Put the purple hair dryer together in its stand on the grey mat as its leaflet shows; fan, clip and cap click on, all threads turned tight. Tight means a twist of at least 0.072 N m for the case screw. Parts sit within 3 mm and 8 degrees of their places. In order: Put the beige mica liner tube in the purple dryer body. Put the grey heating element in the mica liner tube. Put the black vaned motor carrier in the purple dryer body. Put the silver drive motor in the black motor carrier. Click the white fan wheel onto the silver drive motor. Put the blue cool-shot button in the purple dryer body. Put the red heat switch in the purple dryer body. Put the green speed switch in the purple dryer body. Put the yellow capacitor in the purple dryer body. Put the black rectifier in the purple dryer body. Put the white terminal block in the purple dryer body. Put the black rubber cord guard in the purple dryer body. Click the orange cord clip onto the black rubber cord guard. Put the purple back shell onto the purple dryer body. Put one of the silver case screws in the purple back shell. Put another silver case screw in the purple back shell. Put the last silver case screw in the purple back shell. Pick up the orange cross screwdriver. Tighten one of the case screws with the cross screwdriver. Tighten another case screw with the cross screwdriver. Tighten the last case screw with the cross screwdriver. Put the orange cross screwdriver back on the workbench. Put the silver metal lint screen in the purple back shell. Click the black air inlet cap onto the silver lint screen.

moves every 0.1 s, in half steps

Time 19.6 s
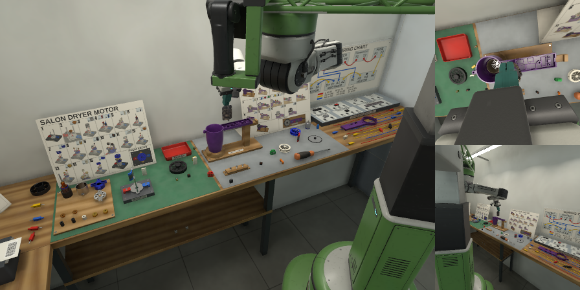C534 R500640535485593534592500539000e594580507

R421520472e423526546
R448522481
R476514490
hold
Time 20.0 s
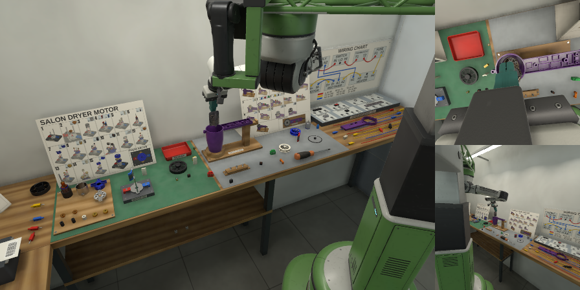C534 R488644530486593535592500538000e582585514

R500500500
hold
hold
R502528500
R502558498
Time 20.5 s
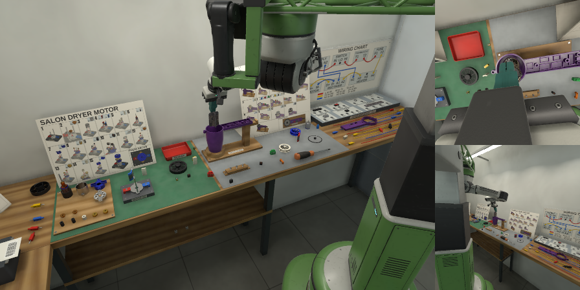C534 R488646531485593535592500538000e582587514

R500580498e498546488
R500586500e496548486
R500590500e496552484
R500588500e494552482
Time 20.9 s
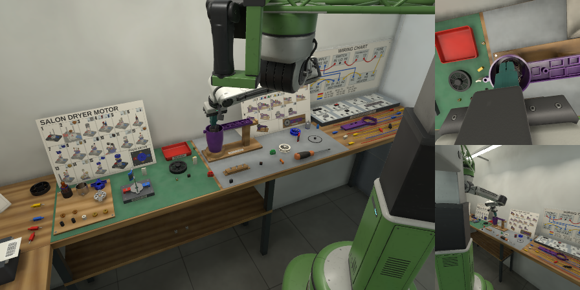C534 R488664530486593534592500538000e581597511

R500576498e494544484
R502560498e494532488
R502540500
R500526500
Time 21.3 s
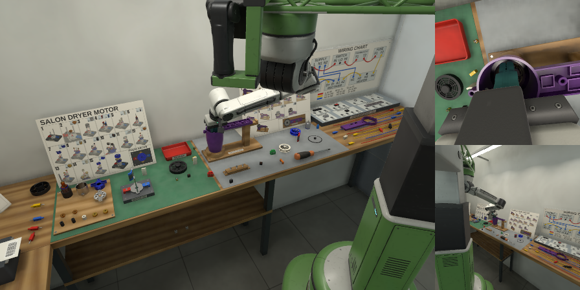C534 R488677530486593534592500538000e580604508

R500518500
R500516500
hold
hold
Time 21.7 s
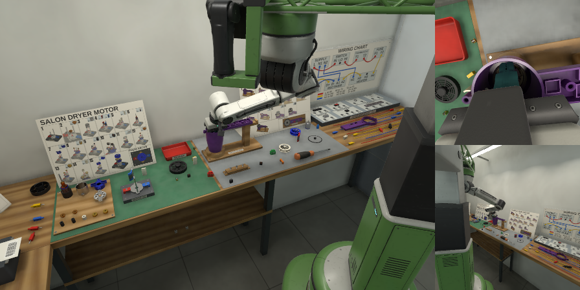C534 R488680530485593535592500538000e579606507

hold
R500502498500500500510
R500502498500500500508
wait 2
R500502500
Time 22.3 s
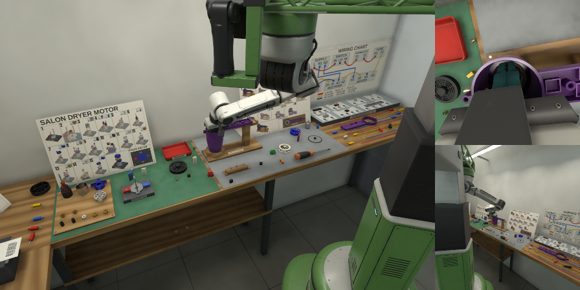C534 R488680530485593535592500538008e579607507

hold
R500482500
R500448500
R500420502e508454518
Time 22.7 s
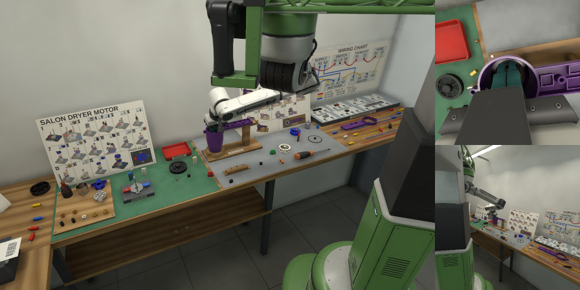C534 R488673530485593535592500538006e580604508

R500412502e506446520
R490420494498512500500e484462522
R470434481498536500500
R459456475500546500540
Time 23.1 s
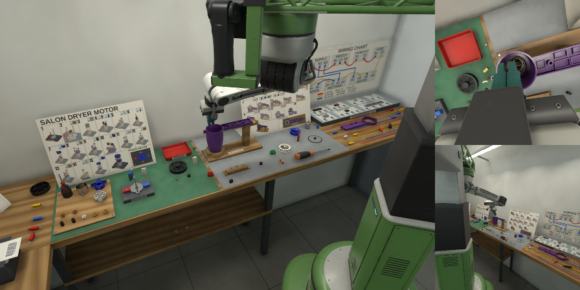C534 R484658528491593536597501523006e577598513

R464476477500538500500
R478490486500524500500
R490498494500512498500
R498500498
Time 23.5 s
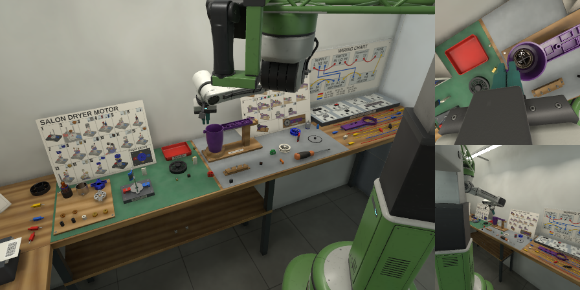C534 R480656525497593537600500508006e567602515

hold
hold
hold
hold
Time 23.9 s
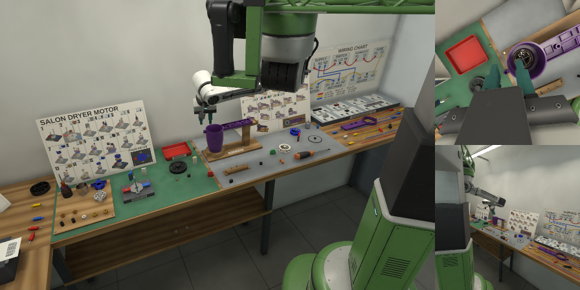C534 R480656525497593537600500508034e566602515

hold
hold
hold
hold
B502502500
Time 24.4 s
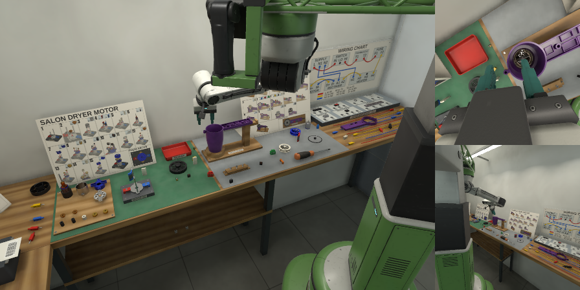C534 R480656525497593537600500508046e567602515

B506505500
B510507500
B513510500
B517514499
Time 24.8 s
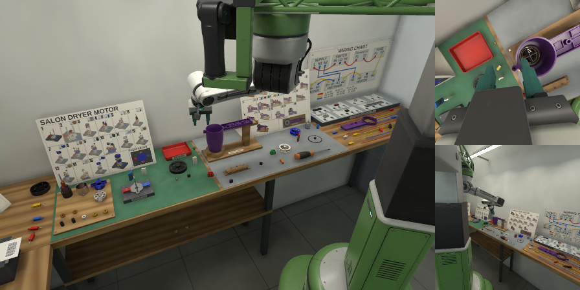C534 R474656523497593537600500508046e562602513

B521517499
B524520500
B527522500
B531525499
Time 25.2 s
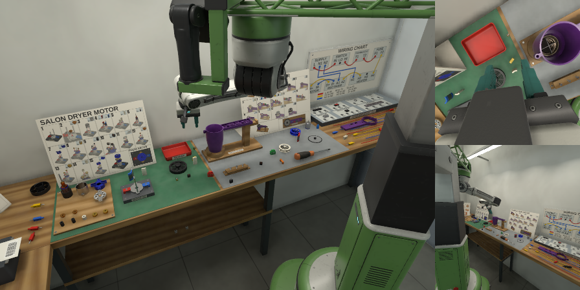C534 R461656518497593537600500508046e549602508

B534527499
B536529499
B538531499
B540533499
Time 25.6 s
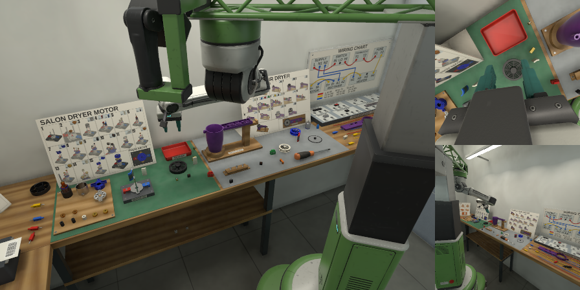C534 R442656510497593537600500508046e531602500

B541534500
B542535499
B544535499
B544535499
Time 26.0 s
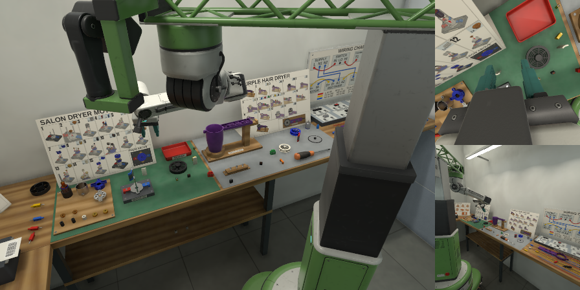C534 R419656501497593537600500508046e509602491

B544536499
B544536499
B543535499
B542534499
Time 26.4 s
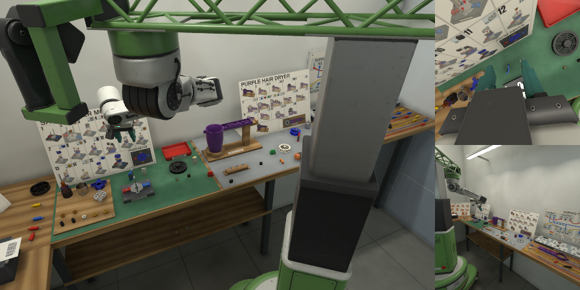C534 R397656492497593537600500507046e486602481

B540533500
B538531500
B537529499
B534528499
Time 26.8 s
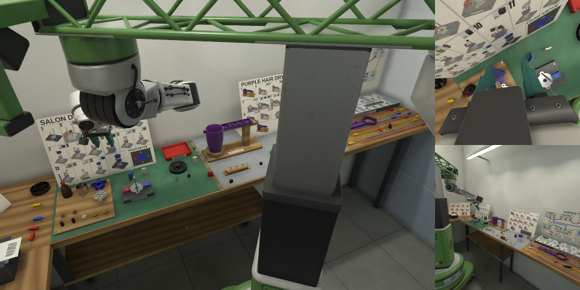C534 R377656484498593537600500507046e466602473

B531526499
B528523499
B525520500
B522517500
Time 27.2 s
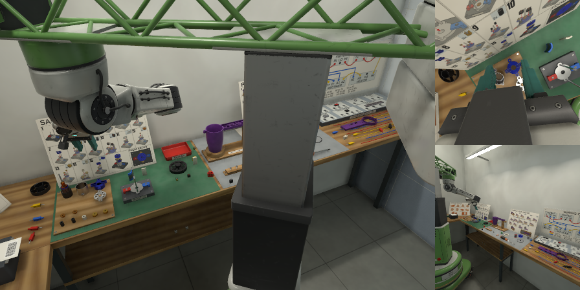C534 R363656478498593537600500507046e451602467

B519515500
B515512500
B510508499
B506505500
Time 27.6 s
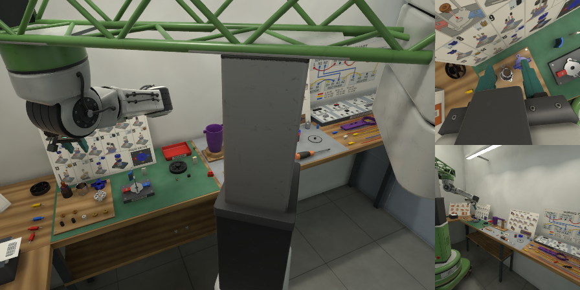C534 R357656476498593537600500507046e443602464

hold
hold
hold
hold
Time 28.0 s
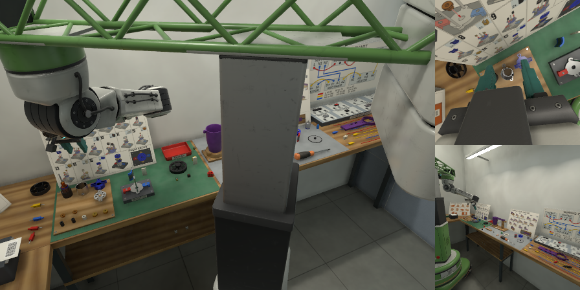C534 R356656475498593537600500507046e442602463

R478486498496500500500
R452474495492500500500
R424476492488500498500
R406486490486500498500e402492524
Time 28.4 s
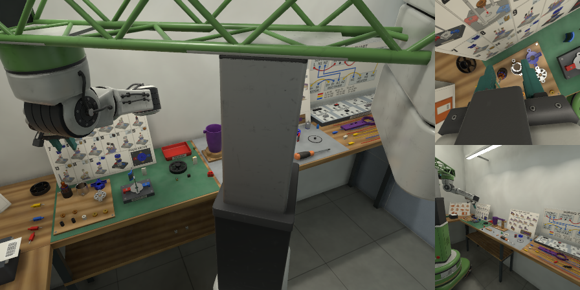C534 R344652474498595531600500507046e433601466

R394498490486500498500e394494518
R392508490486500500500e394498508
R396522490486500500500e400506498
R400532492486500500500e404508492
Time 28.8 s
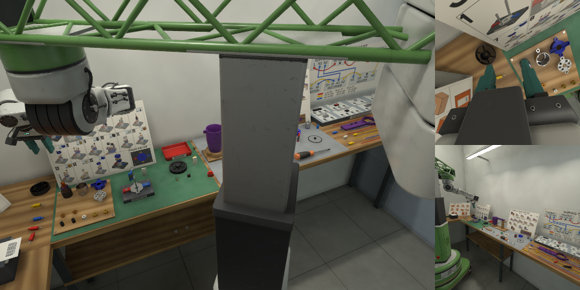C534 R322655472499598520600499507046e411601468

R404546492486500500500e410512486
R412558492486500500500
R428574491486500500500
R442586493486500500500
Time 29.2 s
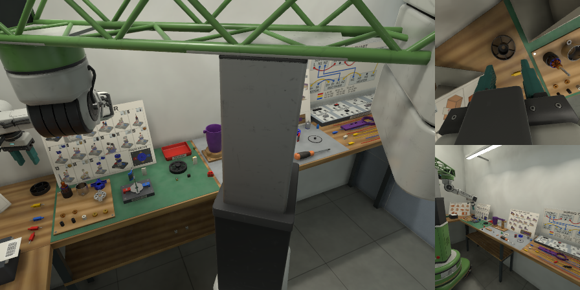C534 R305668470500600510600499506046e392604464

R462598495486498500500e455534469
R478598496488498502500e469532473
R494582498490500502500
R500560500494500500500
